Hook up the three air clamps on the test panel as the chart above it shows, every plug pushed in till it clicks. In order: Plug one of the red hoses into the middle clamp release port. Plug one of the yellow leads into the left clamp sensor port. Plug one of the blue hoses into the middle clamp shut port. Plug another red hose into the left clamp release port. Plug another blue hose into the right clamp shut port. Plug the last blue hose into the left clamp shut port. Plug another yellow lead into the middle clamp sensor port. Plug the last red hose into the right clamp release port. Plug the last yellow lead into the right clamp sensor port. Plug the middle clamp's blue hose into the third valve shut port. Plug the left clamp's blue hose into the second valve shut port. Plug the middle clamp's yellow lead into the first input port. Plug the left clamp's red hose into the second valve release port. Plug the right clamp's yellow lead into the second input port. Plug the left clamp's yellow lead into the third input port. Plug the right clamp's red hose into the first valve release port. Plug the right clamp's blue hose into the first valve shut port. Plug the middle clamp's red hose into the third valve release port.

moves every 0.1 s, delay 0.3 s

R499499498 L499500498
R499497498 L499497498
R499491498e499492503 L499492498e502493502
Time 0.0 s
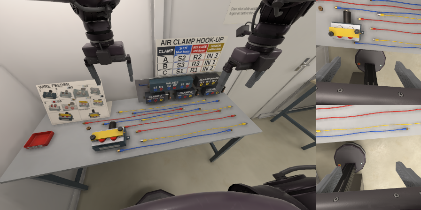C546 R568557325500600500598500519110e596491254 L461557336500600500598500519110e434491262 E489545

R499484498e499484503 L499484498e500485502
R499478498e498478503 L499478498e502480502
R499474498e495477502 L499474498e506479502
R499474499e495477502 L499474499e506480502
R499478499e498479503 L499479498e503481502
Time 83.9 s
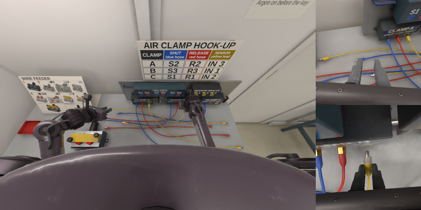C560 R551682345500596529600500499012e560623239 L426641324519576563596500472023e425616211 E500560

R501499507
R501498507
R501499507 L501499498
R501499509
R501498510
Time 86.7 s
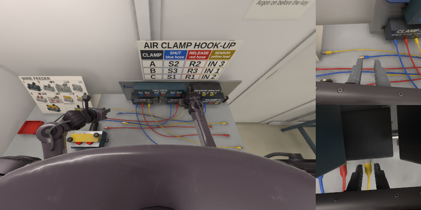C560 R551682350500596528600500500022e560623245 L422644324510577562599499486023e427616210 E500560

R512479487500505500500 L480511497496481500500
R514482485500509500500 L480511498496482500500
R515487485500513500500 L480512499497482499500
R516492485500516500500 L480513500497481499500
R517495485500518500500 L479512500497481499500
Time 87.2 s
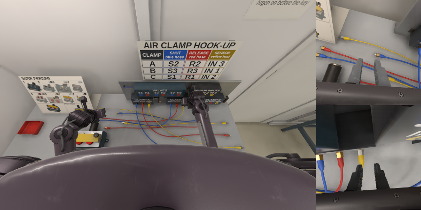C560 R556673346502596528600500495022e560623240 L411651323489582556598499521023e433617208 E500560

R518496484500519500500 L479512500497482498500
R518496484500519500500 L479512500497482498500
R519497483500519500500 L479512500497482498500
R519498484500518500500 L480511500497482498500
R519499484500518500500 L480512499497481498500
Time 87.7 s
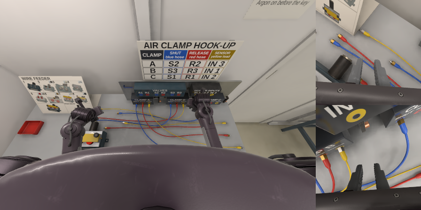C560 R565669338511596526593500463022e566623234 L400659324474586544584498554023e428617210 E500560

R519499483500519500500 L480512499497481498500
R520500483500519500500 L480512500497482497500
R520500484500519500500 L480512500498482497500
R520500484500519500500 L480512500498482497500
R519502484500519500500 L480511500498482497500
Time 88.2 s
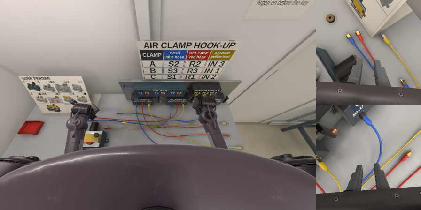C560 R575668329519596521574500433022e573621228 L388666324465590527560499580023e423618219 E500560

R518505485500518499500 L480511500499482497500
R518509485500518499500 L479512500499481497500
R518511486500519500500 L479512501499482496500
R517512487500519500500 L481512501499483496500
R516513487500518500500 L484514500500484497500
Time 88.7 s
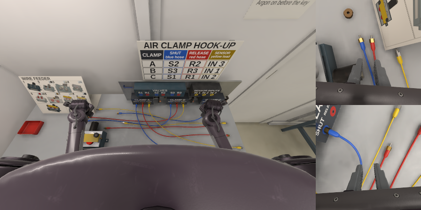C560 R585670321526596513546500411022e579619225 L377673325464593512529499596023e422619230 E500560

R515513488500517500500 L488514500500487498500
R513515489500516500500 L492514499500490498500
R511516491500513500500 L496512499500494499500
R508516494500510500500 L499508500500497500500
R504512497500506500500 L500503500
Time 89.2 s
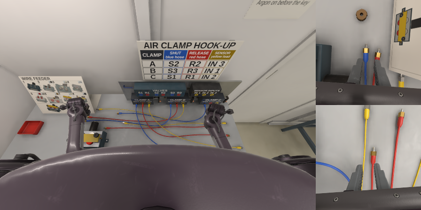C560 R594677314529596504512500401022e579619224 L368681325468595500500499600023e421619241 E500560

R502508498 L501500499
R501504499
R500501499500500500500
hold
hold
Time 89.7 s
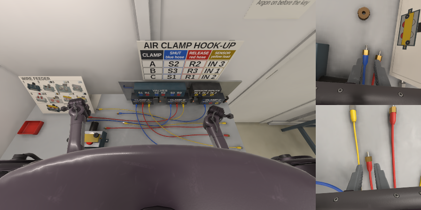C560 R597684312529596500499500400022e575621226 L367684325469595499495500600023e421619244 E500560

R500506499
R500514498500499499500e496502499
R500519498
R501519499 L500499499
R500514499501500500500
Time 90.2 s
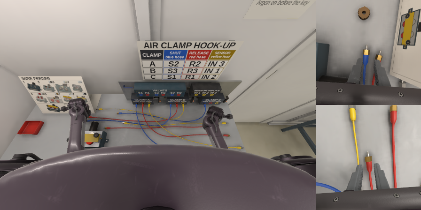C560 R597687312529596499500500400022e574621226 L367684325469595499495500600023e421619244 E500560

R500508499
hold
R501501499
hold
R501501499500500500478
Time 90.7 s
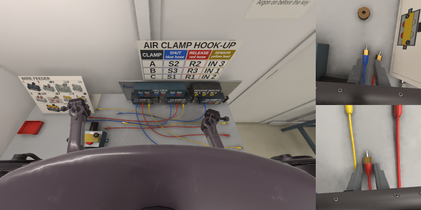C560 R597694312530595500500500400022e571622226 L367684325469595499495500600023e421619244 E500560

hold
hold
hold
L501499499
hold
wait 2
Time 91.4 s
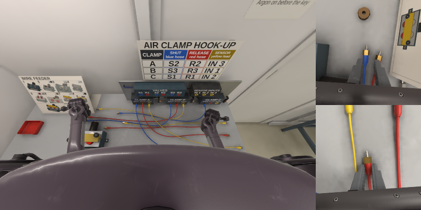C560 R597694312530595500500500400013e572622227 L367684326469595499495500600023e421619244 E500560

R501497499500499500500
R501492499500497500500
R501483499500494500500
R501477499500492500500
R501475500500489501500
R502477502500486501500
R503481505500484500500
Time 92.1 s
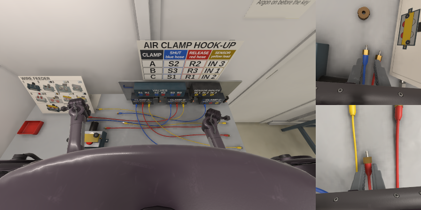C560 R597690312530595501505500400012e573621225 L367684325469595499495500600023e421619244 E500560

R503485507500482500500
R503487507500482500500
R504488506500482500500
R504489507500481500500
R504490508501481500500
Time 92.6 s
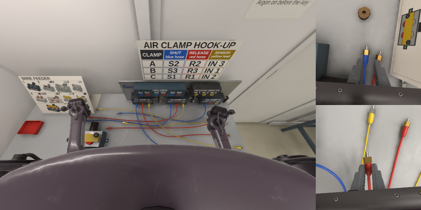C560 R598679314528596509532500405012e574620221 L367684325469595499495500600023e421619244 E500560

R504492510501481500500
R504496511500482500500
R505498512500482500500
R506498512500481500500
R505498511500481500500
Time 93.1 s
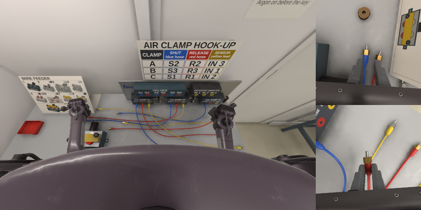C560 R600673319523596519563500423012e566621221 L367684326469595499495500600023e421619244 E500560

R505499511500482500500
R505500511500482500500
R505500511500481500500
R505501511500482501500
R505502511500483500500
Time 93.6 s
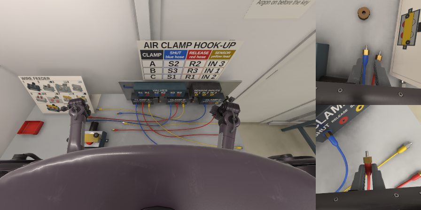C560 R602672326515596525586500450012e558623229 L367684325469595499495500600023e421619244 E500560

R505505512500484500500
R505507514500486500500
R504509516500489500500
R504512517500491500500
R504512517500493500500
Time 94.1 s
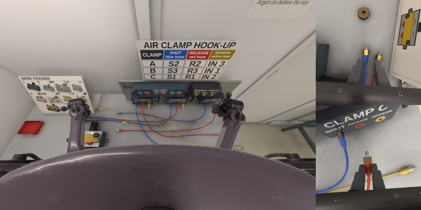C560 R605674334504596528599500484012e556623243 L367684325469595499495500600023e421619244 E500560

R503511515500495500500
R502508511500497500500
R501505506500498500500
hold
R500499500
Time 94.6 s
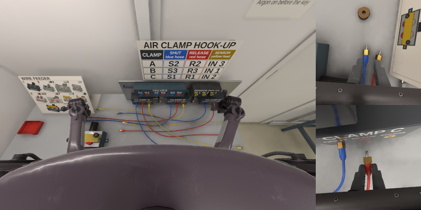C560 R606680342500596528600500498012e561622249 L367684325469595499495500600023e421619244 E500560

hold
hold
hold
R500499502
R500498505501499500500
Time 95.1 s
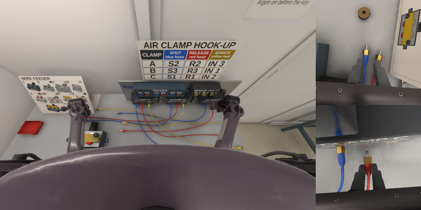C560 R606682344500596528600500499012e563622251 L367684325469595499495500600023e421619244 E500560

R500498507
R500499507
R500499507
R500499507
R500498508
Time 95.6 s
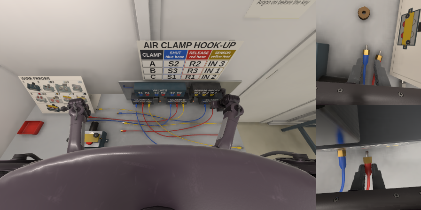C560 R606682346500596529600500500012e564621252 L367684325469595499495500600023e421619244 E500560

R500498510
R500498510
R501498511
R501498511502500499500
hold
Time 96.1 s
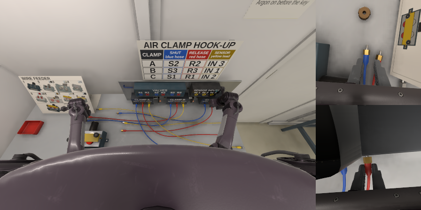C560 R606682350499596527600501500012e565621256 L367684326469595499495499600023e421619245 E500560

R500498504
R500498501
R500499499
R500499497
R500499497
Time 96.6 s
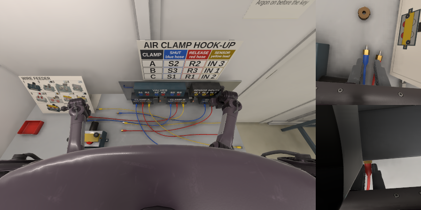C560 R606682351500596527600500500012e566620257 L367684326469595499495500600023e421619245 E500560

hold
hold
R500499499
R500499500500500500510
hold
hold
